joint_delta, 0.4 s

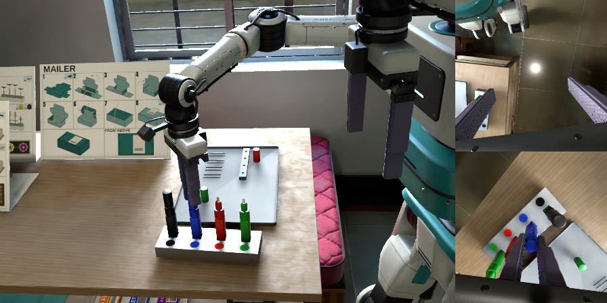R joints 95 17 -104 63 -80 82 25, 575 -119 926, -1 1 -100, 32 -95 -1, 20. L joints 153 48 -113 114 -43 99 -119, 310 207 1200, 0 0 -100, 0 100 0, 128. Torso joints 379. Base. Camera 599 831 1591, -10 -86 -51, -99 16 -7

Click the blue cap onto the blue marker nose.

R500496479494512483495480 L498498499498499500498500
